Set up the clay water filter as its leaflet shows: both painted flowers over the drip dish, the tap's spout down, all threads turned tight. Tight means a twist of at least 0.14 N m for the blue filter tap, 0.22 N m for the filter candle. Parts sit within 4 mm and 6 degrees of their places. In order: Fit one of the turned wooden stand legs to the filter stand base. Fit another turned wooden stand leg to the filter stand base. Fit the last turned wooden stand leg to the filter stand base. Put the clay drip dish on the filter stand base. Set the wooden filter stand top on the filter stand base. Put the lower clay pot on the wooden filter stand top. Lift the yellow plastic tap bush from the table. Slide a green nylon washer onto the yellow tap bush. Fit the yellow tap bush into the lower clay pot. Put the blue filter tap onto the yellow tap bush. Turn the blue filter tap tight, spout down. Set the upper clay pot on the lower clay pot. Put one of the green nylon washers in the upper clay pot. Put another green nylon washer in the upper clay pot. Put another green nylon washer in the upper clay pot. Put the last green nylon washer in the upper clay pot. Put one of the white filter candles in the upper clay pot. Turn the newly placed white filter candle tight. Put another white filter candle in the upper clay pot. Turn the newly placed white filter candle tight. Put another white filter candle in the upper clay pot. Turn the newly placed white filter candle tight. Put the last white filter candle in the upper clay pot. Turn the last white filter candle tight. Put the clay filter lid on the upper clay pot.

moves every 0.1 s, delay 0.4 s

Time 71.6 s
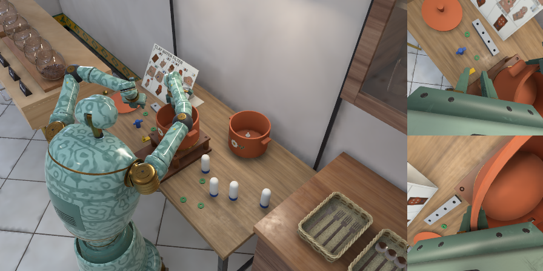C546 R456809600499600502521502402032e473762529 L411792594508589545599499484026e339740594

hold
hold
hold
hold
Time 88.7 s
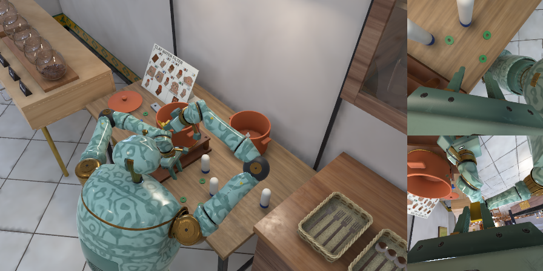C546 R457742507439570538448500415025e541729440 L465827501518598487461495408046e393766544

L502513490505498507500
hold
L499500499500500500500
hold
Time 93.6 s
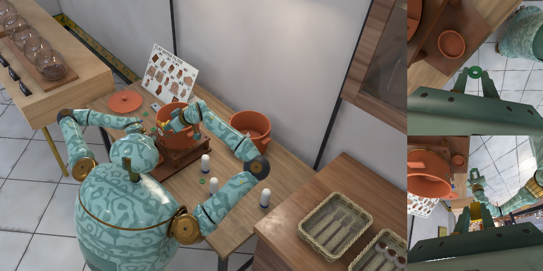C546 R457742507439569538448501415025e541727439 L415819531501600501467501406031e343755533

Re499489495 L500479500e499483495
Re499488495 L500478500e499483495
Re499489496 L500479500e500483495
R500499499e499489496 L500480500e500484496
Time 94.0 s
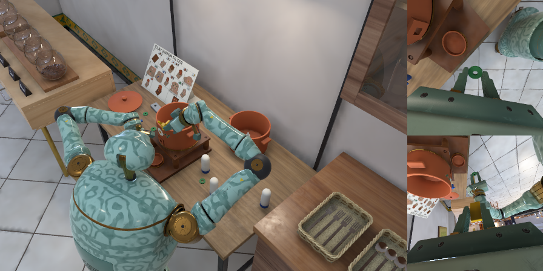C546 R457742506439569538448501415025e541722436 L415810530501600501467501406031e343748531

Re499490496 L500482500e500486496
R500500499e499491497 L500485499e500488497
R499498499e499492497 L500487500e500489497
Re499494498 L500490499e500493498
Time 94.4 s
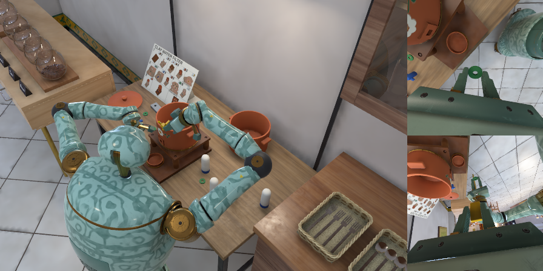C546 R457742507439569538448501415025e541717435 L415801531500600501467501406031e343741529

R500498499 L501492500
L500496500
L500498500499500500500
hold
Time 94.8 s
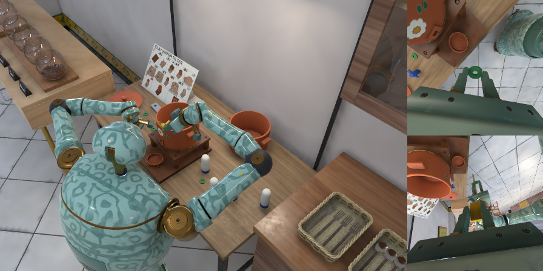C546 R457742507439569538448500415025e540714433 L415796531500600501467501406031e343737528

hold
hold
hold
hold
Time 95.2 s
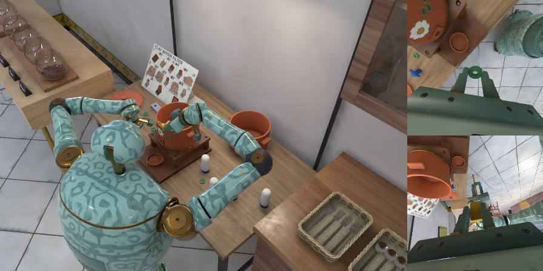C546 R457742507439569538448500415025e540713433 L415794531500600500467500406031e343736528

B503500503
B506501506
B510502508
B513502511
B516502514
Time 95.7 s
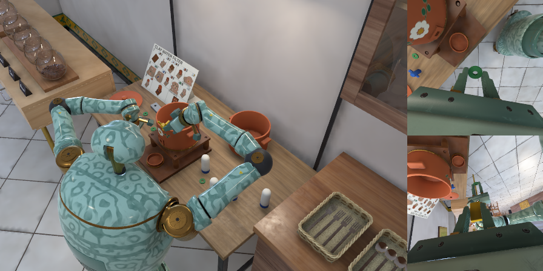C546 R457742507439569538448501415025e540713434 L415794531500600501467501406031e343736528

B518503516
B520504518
L499500500 B522504520
B524504522
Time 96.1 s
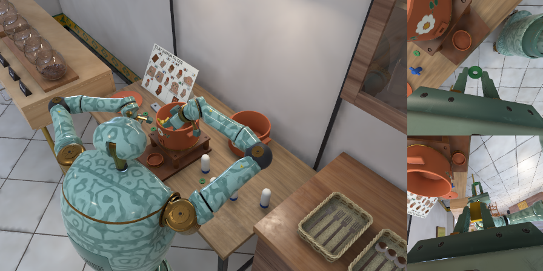C546 R456742513438569536451501413025e542713443 L413794536500600500470501405031e341736530

B525504522
B526504523
B526505523
B526505523
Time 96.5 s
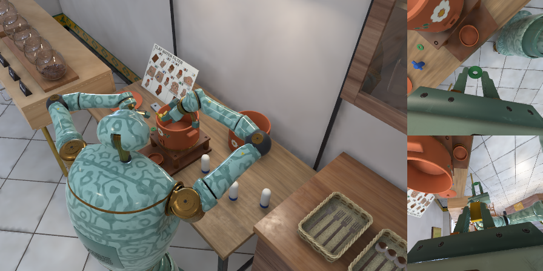C546 R453742524436569532456501410025e543713459 L409794544500600500475501403031e337736534

B525504522
B524504522
B523504521
B522504519
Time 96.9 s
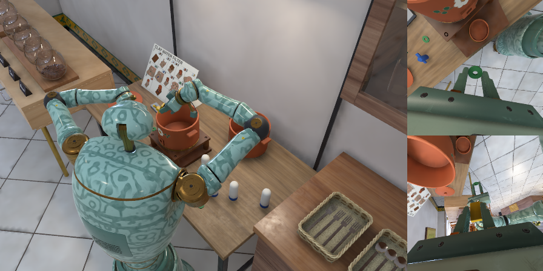C546 R449742537434569528462501407025e543713478 L403794554500600500482500402031e332736539

B519503516
B516502514
B513502512
B510502509
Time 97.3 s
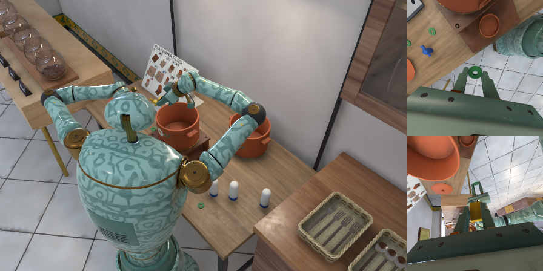C546 R444742548432569524468501405025e542713495 L398794562500600500488500401031e328736543

B507501506
B504501504
hold
hold
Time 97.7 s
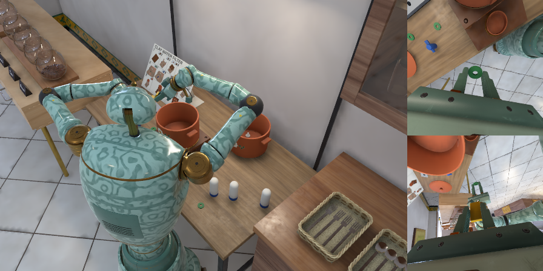C546 R441742554431569521471501404025e541713504 L395794567500600500492500400031e326736545

hold
hold
R504512504502490493500 L507502480490501497500
R509526509504479485500 L514504459479502493500
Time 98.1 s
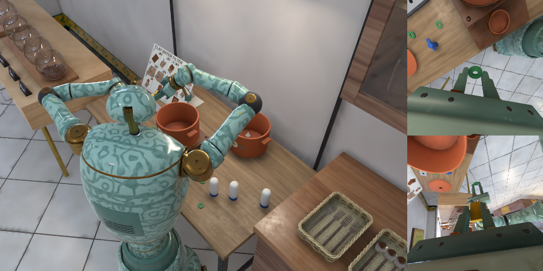C546 R441742555431569521472501404025e540713506 L394794568500600500492501400031e325736546

R512537514505470480500 L518505446472503491500
R515541516505465479500 L520503442469503489500
R516545516503462480500 L521499441468502488500
R516547516501462482500 L520493443467500488500
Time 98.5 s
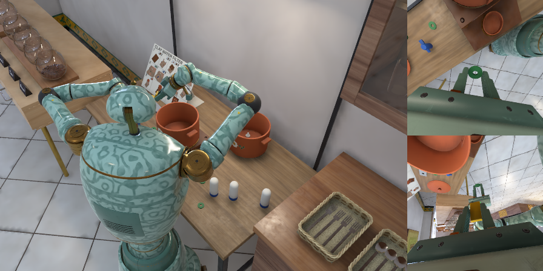C546 R442747557436576513487506401025e537714509 L397795559505599487491487401031e325738546

R514549513500466485500 L520487446467499488500
R511550509499472489500 L520482450467497488500
R507547505499484494500 L520477456467495488500
R502543502 L519474462468494489500
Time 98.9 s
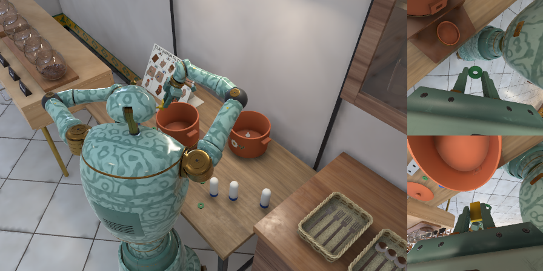C546 R449766564459590488541507409025e523717519 L406795536519582446483448416031e326747546

R500537500 L519471468468493489500e498519494
R500529499501500500500 L519468474467491490500
R500516499 L518468483467490491500
L517468490467489492500
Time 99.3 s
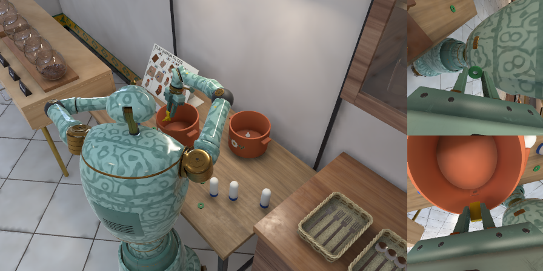C546 R451786567472594478563500422025e514725525 L414787517534545417475420446031e326756545

L517469498467487493500
L517471505467486495500
L515476513466485496500
L514480519466485497500
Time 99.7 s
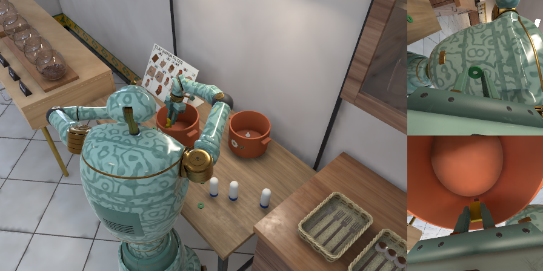C546 R451794567472594479563501422025e515730526 L422774510548499412468407483031e326764542

L513487524466484499500
L512494528466484500500e496517483
L509502532466485502500
L508510535465485504500
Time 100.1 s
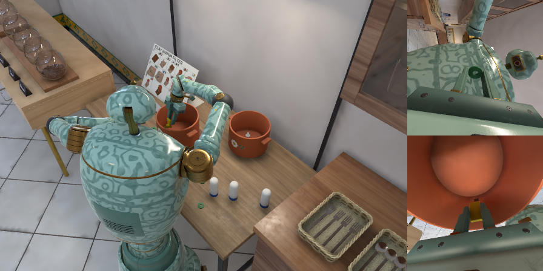C546 R451794567472594479563501422025e515730526 L428764514563458434461410520031e324773536

L505520536465485505500
L503528536464485506500
L500538533463485507500
L498546530463486508500
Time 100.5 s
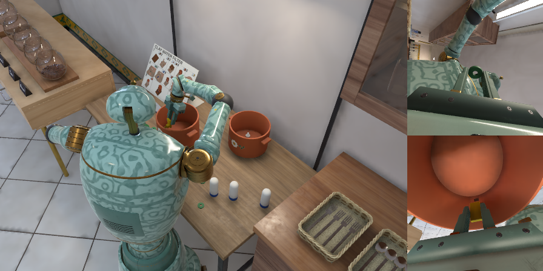C546 R451794567472594479563501422025e515729526 L432764527574437476454427551031e323780528

L495555524463488509500e495510478
L492562518463489509500e495508480
L490567511464490509500
L490565504467492509500
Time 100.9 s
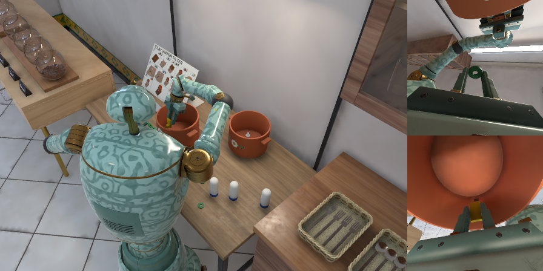C546 R451794567472594479563501422025e515729526 L432779541579443524446456572031e321787518

L491557498474494507500
L492544496481496505500
L496525497490498503500
hold
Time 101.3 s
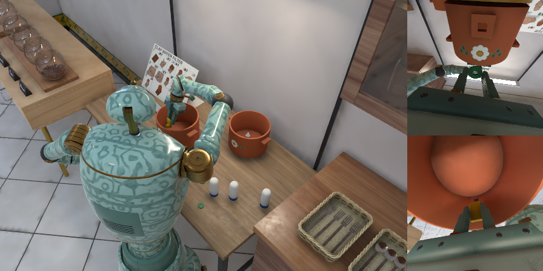C546 R451794567472594479563501422025e515729526 L428805546578474557439488578031e320790510

hold
L500499500500500500500
hold
hold
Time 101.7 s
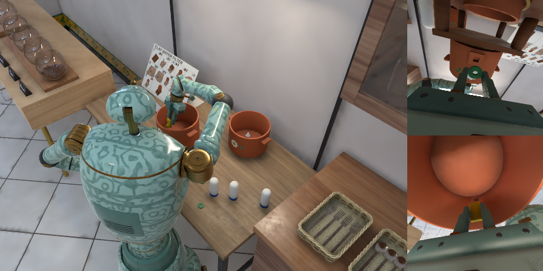C546 R451794567472594479563501422025e515729526 L426817545577488563436499577031e320792507

hold
R500500500
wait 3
R500513500
R500526500
R500533500
R500533499
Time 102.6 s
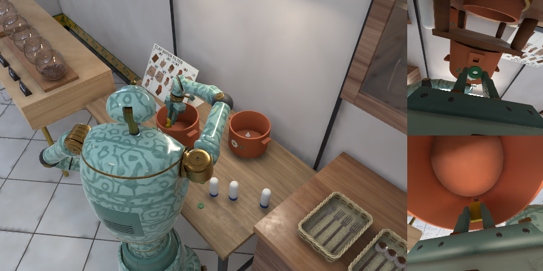C546 R451794567472594479563501422025e515730526 L426817545577488563436499577031e320792507

R495529495
R490521492
R488511490
R489503491
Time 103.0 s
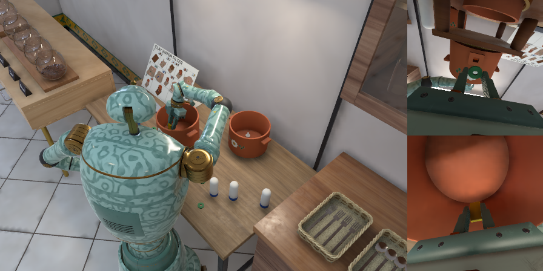C546 R451807567472594478563501422025e514737527 L426817545577488563436499577031e320792507

R492499493
R493499494
hold
hold
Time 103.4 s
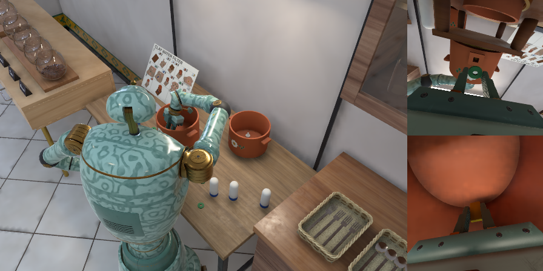C546 R447813564472594479563501422025e512740527 L426817545577488563436499577031e320792507

R500500499
hold
hold
R498499498
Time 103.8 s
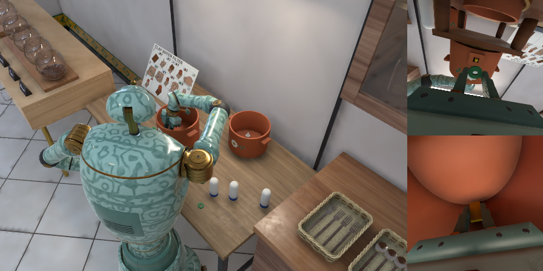C546 R445813562472594479563501422025e512740527 L426817545577488563436499577031e320792507

R496499496
R495499496
R495499496
hold
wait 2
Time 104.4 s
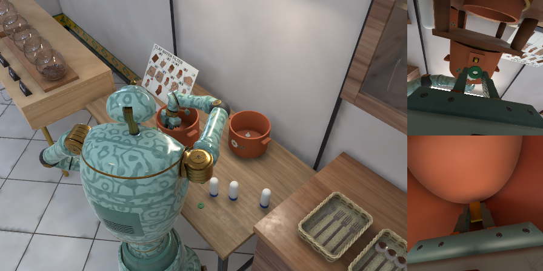C546 R444813561472594479563501422025e512740527 L426817545577488563436499577031e320792507

L510500508
L519501516
L522501518499500501500
L520500515499500501500e515508511
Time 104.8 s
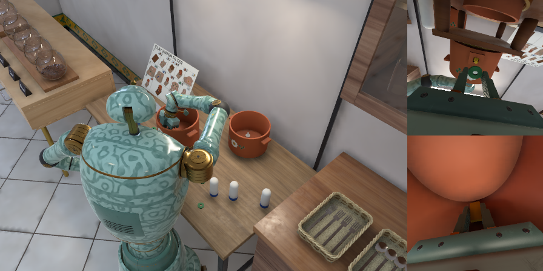C546 R443813561472594479563501422025e512740527 L426817545577488563436499577031e320792507

L516499512
L512500510
L507500505
hold
